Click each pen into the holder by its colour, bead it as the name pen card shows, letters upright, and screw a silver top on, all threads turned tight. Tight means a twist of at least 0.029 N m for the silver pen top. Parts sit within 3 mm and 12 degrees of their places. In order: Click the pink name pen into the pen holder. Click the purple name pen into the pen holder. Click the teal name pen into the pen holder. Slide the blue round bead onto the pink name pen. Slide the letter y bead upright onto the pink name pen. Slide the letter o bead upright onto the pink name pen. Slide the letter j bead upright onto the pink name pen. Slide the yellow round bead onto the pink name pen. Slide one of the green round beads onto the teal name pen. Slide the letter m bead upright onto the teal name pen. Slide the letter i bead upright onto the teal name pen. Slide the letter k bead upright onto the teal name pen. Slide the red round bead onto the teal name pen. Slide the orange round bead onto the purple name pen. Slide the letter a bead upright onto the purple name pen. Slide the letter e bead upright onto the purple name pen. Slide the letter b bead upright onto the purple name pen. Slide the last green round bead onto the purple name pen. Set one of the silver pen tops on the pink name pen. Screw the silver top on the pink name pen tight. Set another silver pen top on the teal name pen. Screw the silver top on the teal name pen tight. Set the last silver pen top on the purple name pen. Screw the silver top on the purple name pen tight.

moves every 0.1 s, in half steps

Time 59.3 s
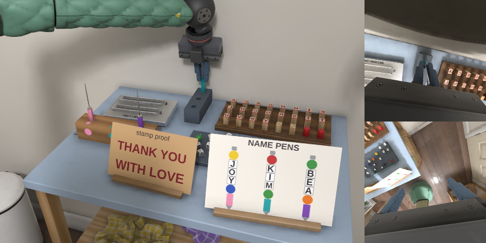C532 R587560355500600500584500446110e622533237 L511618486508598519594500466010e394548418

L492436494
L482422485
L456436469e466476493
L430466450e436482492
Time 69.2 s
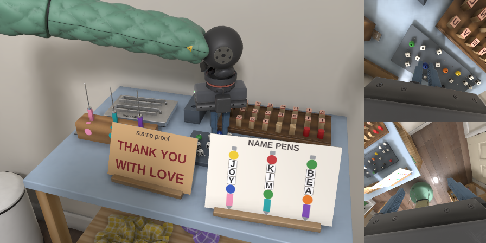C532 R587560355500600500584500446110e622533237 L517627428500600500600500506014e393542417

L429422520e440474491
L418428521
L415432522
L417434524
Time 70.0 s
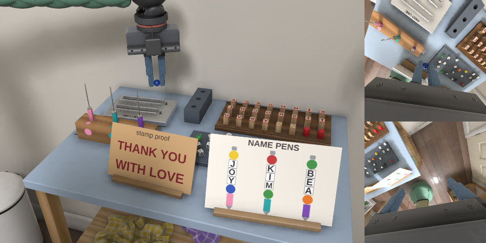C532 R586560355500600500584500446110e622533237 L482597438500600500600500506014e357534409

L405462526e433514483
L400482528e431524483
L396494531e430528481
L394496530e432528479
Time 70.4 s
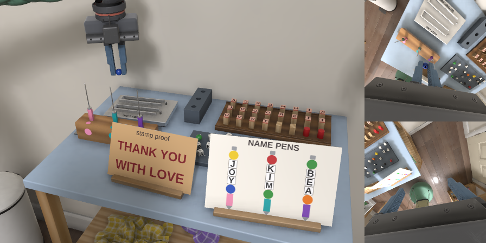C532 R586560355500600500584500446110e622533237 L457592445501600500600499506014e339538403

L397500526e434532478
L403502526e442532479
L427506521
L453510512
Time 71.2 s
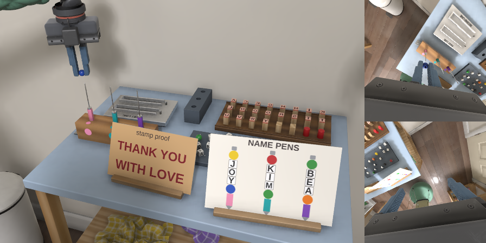C532 R586560355500600500584500446110e622533237 L436594450500600500600500506014e322547396

hold
hold
L503496495
L504494494
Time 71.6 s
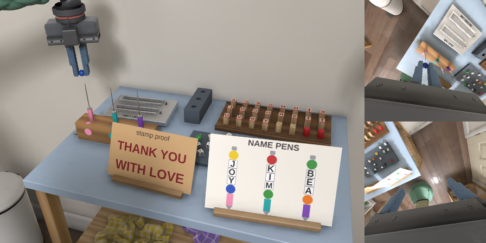C532 R586560356500600500584500446110e622533237 L437594450500600500600500506014e322547396

hold
L501496497
hold
hold
L501510496
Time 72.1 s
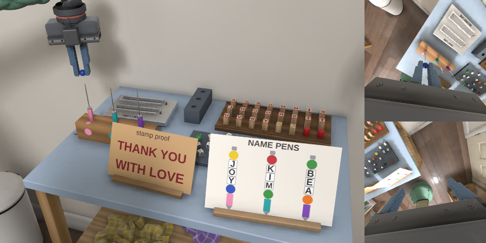C532 R586560355500600500584500446110e622533237 L437594450500600500600500506014e322547397

L501524496
L501524496
L501518497
L501526497
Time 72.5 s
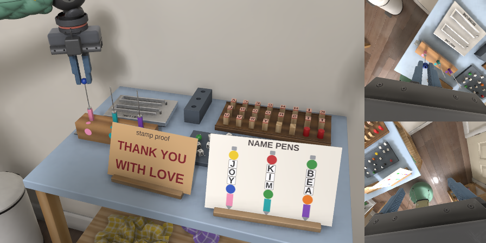C532 R586560356500600500584500446110e622533237 L437600450500600500600500506014e321549397

L501536496e513502508
L499538496
L499536498
L501536497
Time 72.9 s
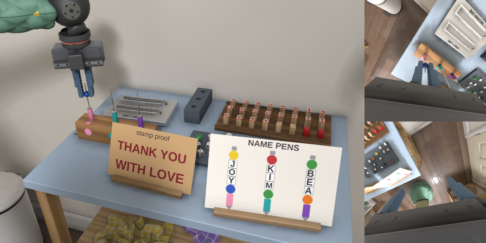C532 R586560355500600500584500446110e622533237 L437610450500600500600500506014e321551397

L501532497
L499524498
L499518496
L501512496
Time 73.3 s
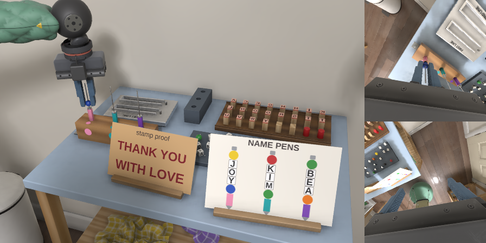C532 R586560356500600500584500446110e622533237 L437615450500600500600500506014e321553398

L501506497
hold
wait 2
L499496496500500500510
L499496496500500500505
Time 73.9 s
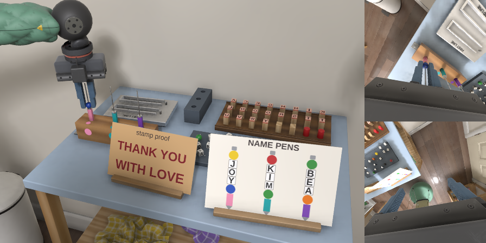C532 R586560355500600500584500446110e622533237 L437616450500600500600500506014e321553398

hold
L501496497
L501488497
L501470497
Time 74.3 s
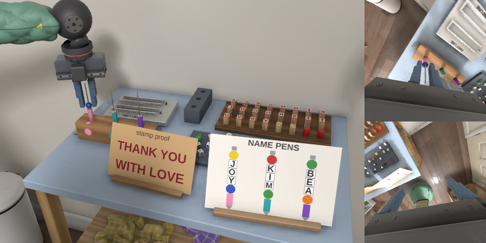C532 R586560356500600500584500446110e622533237 L437615450500600500600500506019e321553398

L501444497e514478504
L501414497e515468501
L505396496e520468504
L513392494500498500500e527462506
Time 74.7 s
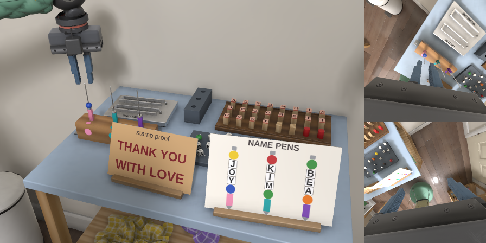C532 R586560355500600500584500446110e622533237 L437600450500600500600500506019e322548397

L533410487500494500500
L566442478500490500500
L592470471501488502500
L601488468501488502500e591460532
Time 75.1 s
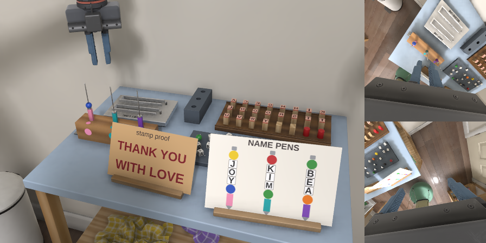C532 R586560355500600500584500446110e622533237 L453586445500600500599500514019e332539400

L602496465500488500500e592462530
L599496467499486498500e592470528
L599502467499486498500e596474527
L599510467500488500500e599478526
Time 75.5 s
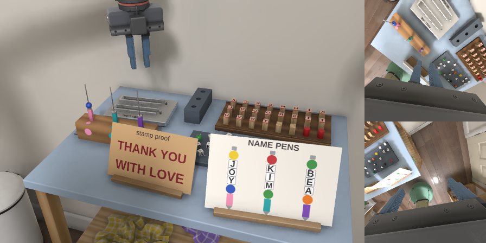C532 R586560355500600500584500446110e622533237 L476587439500600500597500524019e351531406

L597518469502488499500e599486524
L595528470502486499500e598492522
L597532467499486498500e602496520
L593532469499488498500e599502517
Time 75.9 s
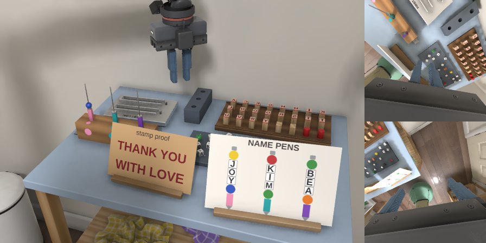C532 R587560355500600500584500446110e622533237 L497594432500600500594501534019e370528410

L592532471500488500500e602504514
L593534471500488500500e608508512
L593534469501488497500e604510509
L595534468501488497500e606514507
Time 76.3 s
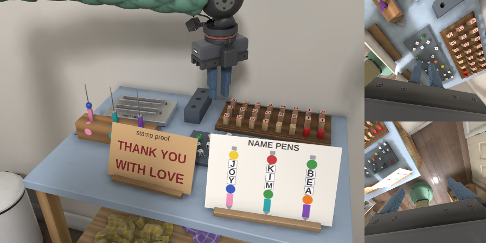C532 R587560355500600500584500446110e622533237 L519602426500600500590500543019e391528412

L592534471500488500500e609518503
L592534471500488500500e608520500
L592534471501486497500e606522496
L593534471501486497500e609524491
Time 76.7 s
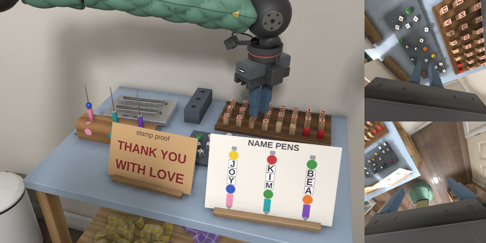C532 R587560355500600500584500446110e622533237 L540610420500600500586500552019e413529411

L590534472499488498500
L590532472500488500500
L582544474502488499500
L566562478501490497500
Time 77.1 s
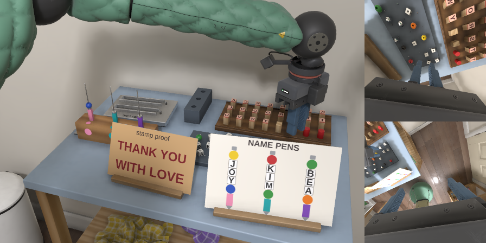C532 R587560355500600500584500446110e622533237 L560620415499600500581501559019e434535408

L544564485e565548493
L519548494e543536496
L503530497500498500500
L497512499
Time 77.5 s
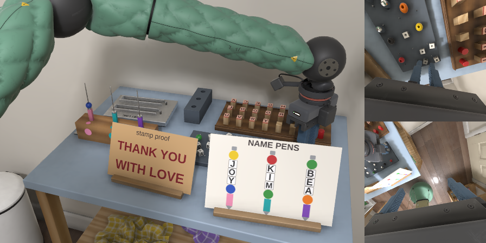C532 R587560355500600500584500446110e622532237 L564630413499600500579501561019e441540408

hold
hold
hold
hold
hold
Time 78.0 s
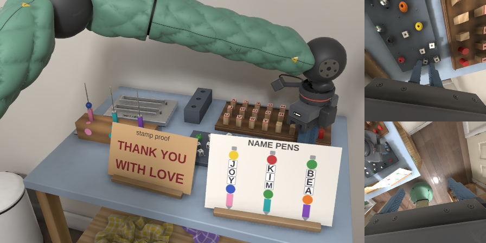C532 R587560355500600500584500446110e622532237 L564630413499600500579501561019e442540408

L494496500
hold
hold
hold
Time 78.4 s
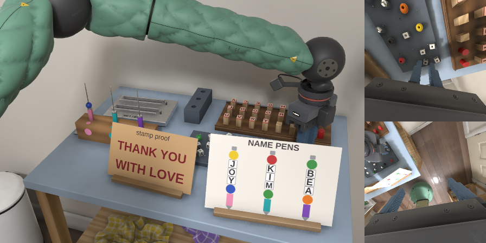C532 R587560355500600500584500446110e622532237 L564630413499600500579501561019e441540408

L496508499
L496518501
L498520501
L497518499501500497500
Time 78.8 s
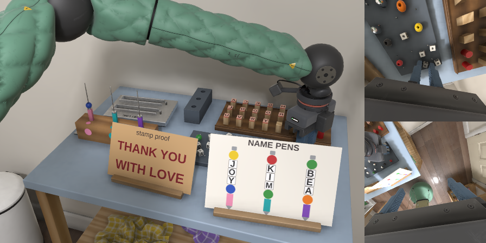C532 R587560355500600500584500446110e622532237 L564633414499600500579501561019e442542408

hold
hold
L497498499500500500481
hold
